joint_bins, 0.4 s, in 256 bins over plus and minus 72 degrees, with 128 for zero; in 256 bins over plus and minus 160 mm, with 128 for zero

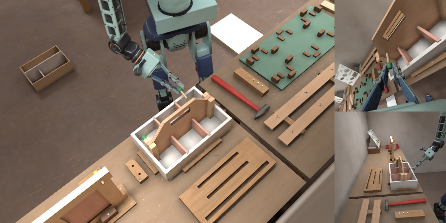R joints 54 42 -2 135 -105 -56 -127, 362 -98 154, 55 60 -58, 18 -76 -62, 16. Torso joints 427. Base. Camera 1050 -235 1092, -53 6 -84, 27 96 -10

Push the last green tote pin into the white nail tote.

128 134 133 136 137 135 99 0 128 128 128 128
